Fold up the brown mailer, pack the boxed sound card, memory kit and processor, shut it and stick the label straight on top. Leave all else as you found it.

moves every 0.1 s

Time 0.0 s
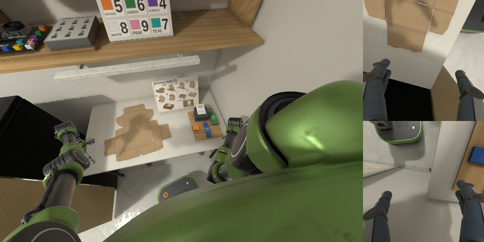C559 R596726329500600500457500590126t500425646i512574647m488574647e549660269 L347714313500600500543500410126t500575645i512426647m488426647e396625272 E475559

R500500499t500501500i500499500m500499500 L501499499t500499500i500501500m500501500
R492502510505503501500t500509500i500491500m500491500 L507508503504495502500t500491500i500509500m500509500
R478506527514506501500t500512500i500488500m500488500 L516523510510487504500t500488500i500512500m500512500
R465508541521511503500t500511500i500489500m500489500 L526534514515480505500t500489500i500511500m500511500
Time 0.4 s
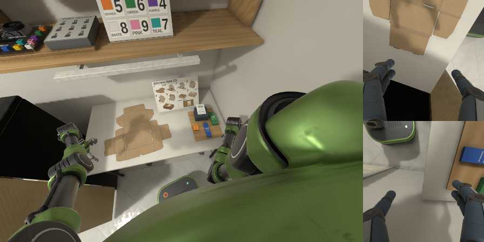C559 R592727335500600509461491592111t500435646i512563647m488563647e549660268 L350719315497600506551507414112t500565646i512436647m488436647e398629270 E475559

R456508545523514505500t500510499i500490499m500490499 L531535516517476505500t500489500i500511500m500511500
R451505544523516508500t500511500i500489500m500489500 L534530513518474503500t500489500i500511500m500511500
R448502542522518510500t500511500i500489500m500489500 L535525510517474502500t500489500i500511500m500511500
R445498538520521513500t500512500i500488500m500488500 L537520507517473499500t500489500i500511500m500511500
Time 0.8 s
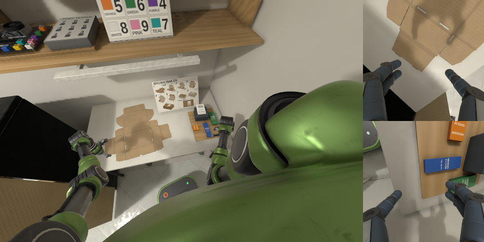C559 R574729351496593536482464592086t500448646i512551647m488551647e548660266 L361729320488596524573525437086t500552646i512449647m488449647e410642260 E475559

R442496533518523516500t500511500i500489500m500489500 L539515504516473498500t500489500i500511500m500511500
R440494527515524518500t500511500i500489500m500489500 L542509501515473495500t500489500i500511500m500511500
R439492522511524520500t500511500i500489500m500489500 L544504498514473493500t500489500i500511500m500511500
R439491516507524522500t500509499i500493499m500493499 L545499495514474491500t500496500i500503500m500503500
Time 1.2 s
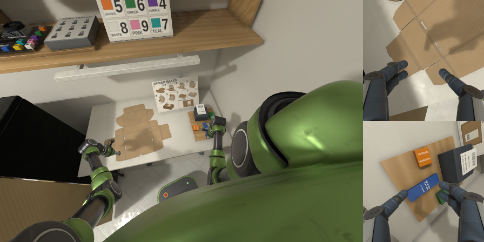C559 R553727362491585553517449584059t500461646i512537647m488537647e547660263 L376733321483592535591528470060t500539646i512462647m488462647e424653247 E475559

R440491510504525523500t500503500i500497500m500497500 L546494492513474490500t500483497i500513498m500513498
R441490503500524524500t500508498i500494499m500494499 L547489490513475488500t500496499i500503499m500503499
R442489498497524524500t500518496i500485498m500485498 L549484488512475486500t500483496i500514498m500514498
R444488494494522525500t500506499i500495499m500495499 L550480486511476483500t500505501i500498501m500498501
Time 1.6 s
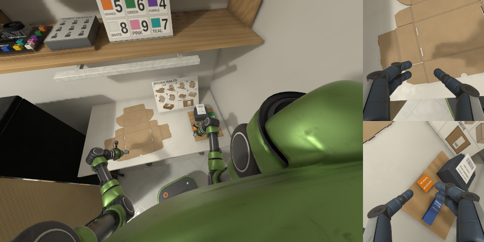C559 R532723364485582556554459574036t500475643i512528645m488528645e548660260 L392729318484589543599516503038t500527644i512471646m488471646e438659232 E475559

R445489489491522525500t500494502i500504501m500504501 L551476484510477482500
R446489485488520525500 L551472483510478480500
R447488482485519524500 L551468482509480480500
R449486478482517523500t500497500 L539473486507485483500
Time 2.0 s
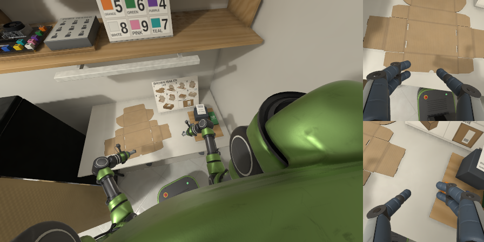C559 R513720359475584548579489560051t500465646i512534647m488534647e549660257 L410719313492586550595491530052t500535645i512466647m488466647e452660216 E475559

R451486475480516523500 L523483492
R462488479484511518500 L508494497
R477493487491506511500 L501499499501500499500
hold
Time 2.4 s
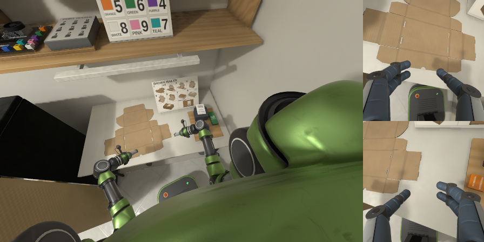C559 R500716352464586538586514550053t500464645i512534647m488534647e550659256 L414716312495586551593485534052t500535645i512466647m488466647e456659212 E475559

hold
R501499499500500501500
L501499499
hold
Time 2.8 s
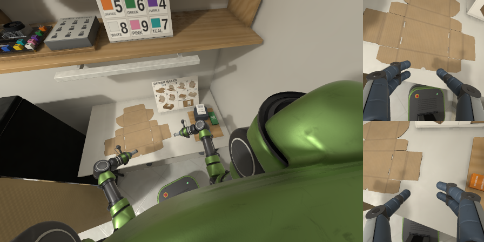C559 R500716352464585537586515549053t500465645i512534647m488534647e550659255 L414716312495585552593485534052t500535645i512466647m488466647e456659212 E475559

hold
L501499499
hold
R501499499
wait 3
B501501500
B504507498
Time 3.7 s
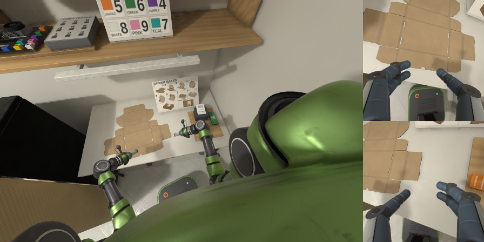C559 R500716352463585537586515550053t500465645i512534647m488534647e550659255 L414716312495585552593485534052t500535645i512466647m488466647e455659212 E475559

L500500499 B510516494
B517527489
B523537486
B528545483
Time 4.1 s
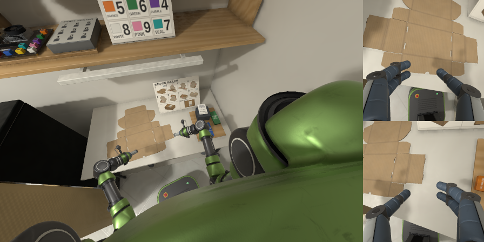C559 R498716352463585537585515550053t500465645i512534647m488534647e547659256 L412715312495585552593485534052t500535645i512466647m488466647e453659212 E475559

B532551481
B534553480
B534553480
B533551481
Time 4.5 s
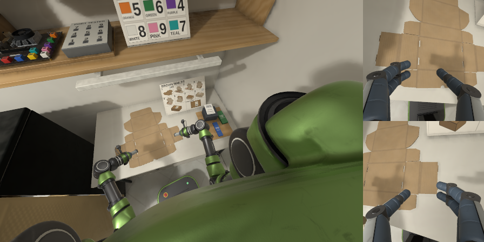C559 R501716352464585537586515550053t500465645i512534647m488534647e551659256 L415716312495585552593485534052t500535645i512466647m488466647e457659212 E475559

B530548482
B525541484
B520532487
B514523492
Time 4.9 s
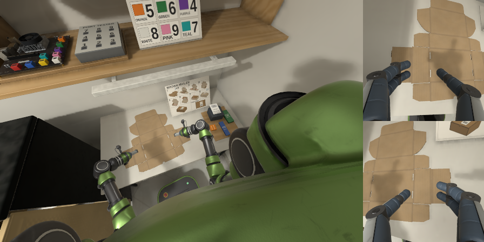C559 R501716352464585537586515549053t500465645i512534647m488534647e552659255 L415716312496585552593484533052t500535645i512466647m488466647e458659211 E475559

B507512496
hold
hold
hold
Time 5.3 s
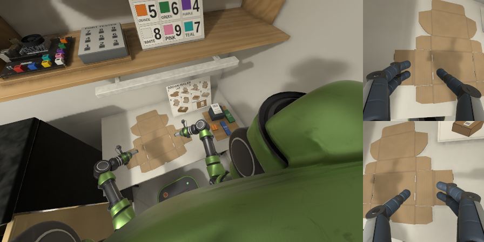C559 R501716352463585538586515549053t500465645i512534647m488534647e550659255 L415716312495585552593485533052t500535645i512466647m488466647e456659211 E475559

hold
hold
hold
hold
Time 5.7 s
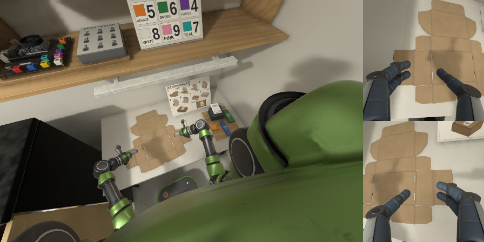C559 R500716352464585537586515550053t500464645i512534647m488534647e550659255 L414716312495585552593485534052t500535645i512466647m488466647e456659212 E475559

hold
hold
R502500499 L501500499
R500505499e500506501 L500505499e500506501
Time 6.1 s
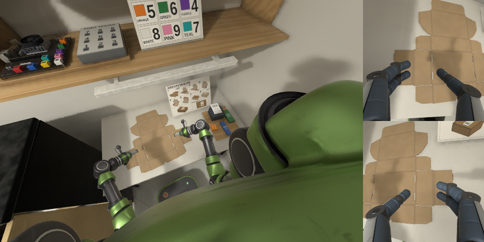C559 R500716352463585537586515550053t500464645i512534647m488534647e550659255 L414716312495585552593485534052t500535645i512466647m488466647e456659212 E475559

R500514500e500515501 L500514500e500515500
R499523499e500523500 L500523499e500523500
R500527499e500526500 L500527499e500526500
R500527499e500526500 L500527499e500526500
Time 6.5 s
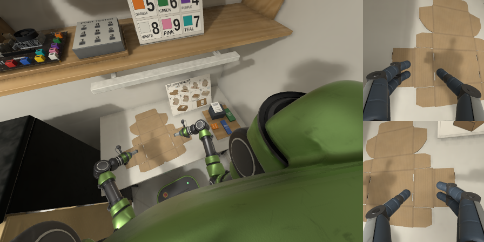C559 R500716352464585537586515550053t500465645i512534647m488534647e550659255 L414717312495586552593485533052t500535645i512466647m488466647e456659212 E475559

R501522499e500525500 L501522499e500525500
R501514499e500517500 L501514499e500517500
hold
hold
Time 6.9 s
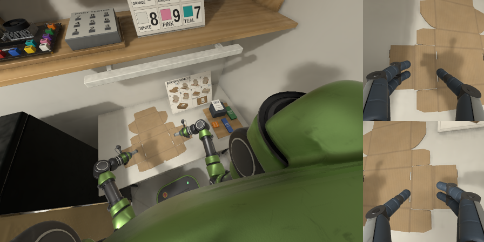C559 R500716352463585537586515549053t500465645i512534647m488534647e550659255 L414716312495585552593485534052t500535645i512466647m488466647e456659212 E475559

hold
E504500
E524501
E554502
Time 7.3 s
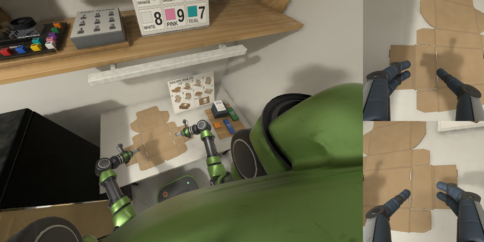C559 R506716352465585539588515545053t500464645i512534647m488534647e551659253 L418716316498585552595485529052t500535645i512466647m488466647e455659214 E478559

E581503
E590503
L500499499 E575502
hold
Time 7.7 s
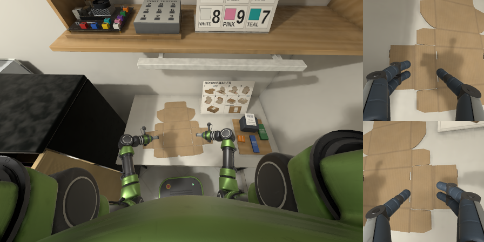C560 R546716344481585549598515513053t500465645i512534647m488534647e555659236 L451716340516585549599485495052t500535645i512466647m488466647e451659232 E497560

hold
hold
hold
hold
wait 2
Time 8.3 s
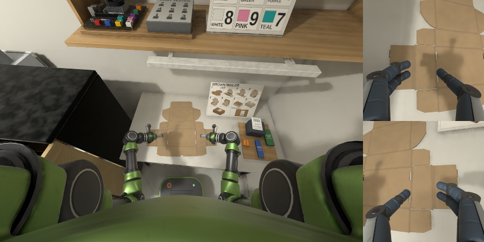C560 R551716342483585549599515508053t500464645i512534647m488534647e555659233 L456716342518585549598485491052t500535645i512466647m488466647e451659234 E500560

R500504488493499501500 L502505487493500499500
R499510476486499503500 L503510475486500497500
R499514467480499504500 L504514466480501496500
R499515465479499504500 L504515464479501496500
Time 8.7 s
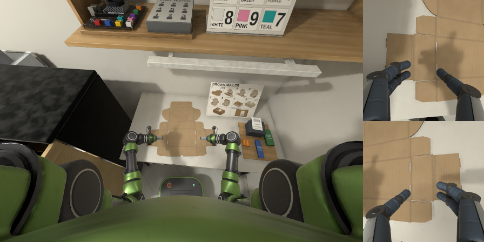C560 R551718337481589540598518507053t500464645i512534647m488534647e555659234 L457718337520590540598482492052t500535645i512466647m488466647e451659234 E500560

R499517466478498504500 L504517464479501496500
R499519468479498504500 L504519466479500496500
R499525474479498504500 L503525472478500496500
R500529480480499504500 L502529480480501496500
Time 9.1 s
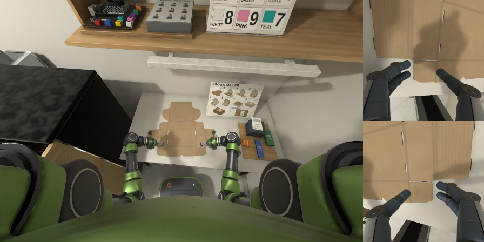C560 R550725325475596516597524504053t500464645i512534647m488534647e555659237 L458725325525596516597476497052t500535645i512466647m488466647e451659236 E500560

R500531489485499503500 L501531488486501497500
R500529495 L501529495
R500519498 L500519498
hold
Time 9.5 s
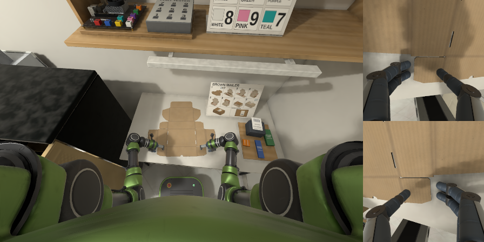C560 R550736321472596500596528500051t500464645i512533646m488533646e557660243 L458735320528596500596472501051t500535645i512467646m488468646e449660241 E500560

hold
Ri500503501m500503501 Li500497501m500497501
Li500496501m500496501
R497504498i500504501m500504501 L502504497i500495501m500495501
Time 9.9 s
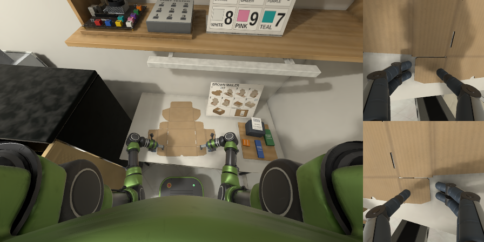C560 R550736321473596500596527501050t500464645i512532646m488532646e557660243 L458736321527596501596473500050t500535645i512468646m488469646e449660242 E500560

R492502497i500505501m500505501 L508503497
R486501496 L514501496i500494501m500494501
R482501496m500504501 L518501496
R483502497i500502501m500502501 L517502497i500498501m500497501
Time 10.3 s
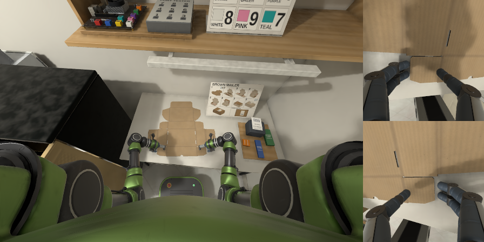C560 R547735321473596500596527501055t500464645i512536646m488536646e557660242 L462735320526596501596474500055t500535645i512463646m488463646e449660240 E500560

R488502498i500501501 L512502498m500499501
R494501498i500500501m500500501 Li500501501
R496497498i500497501m500497501 L504498499m500503501
R497491498i500495501m500495501 L503492498i500506501m500505501
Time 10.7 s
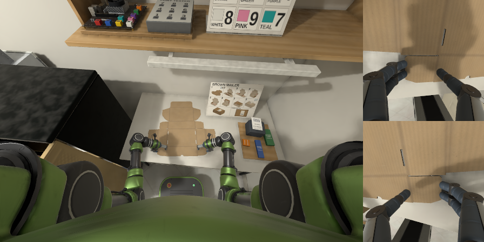C560 R545735321474596500596526501059t500464645i512540647m488540647e557660241 L464735320526597500597474500059t500535645i512459647m488459647e449660240 E500560

R496486498i500494500m500494500 L504486499i500507501m500507501
R495483499i500493500m500493500 L505483499i500508500m500508500
R494482499i500492499m500492499 L506482499500500499500i500510499m500509499
R492482499i500491499m500490499 L508482498i500511499m500511499
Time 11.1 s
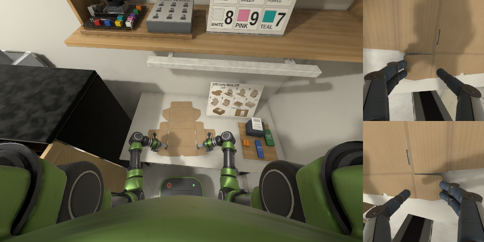C560 R544730320473596500596527500059t500464645i512540648m488540648e557660239 L465730320527596500596473501059t500535645i512459648m488459648e449660237 E500560

R491483499i500489498m500489498 L510483498i500512498m500512498
R489484499i500488498m500488498 L511484498i500513498m500513498
R487486498i500488498m500488498 L513486498i500514498m500514498
R489488498i500488498m500488498 L511488498i500514498m500514498
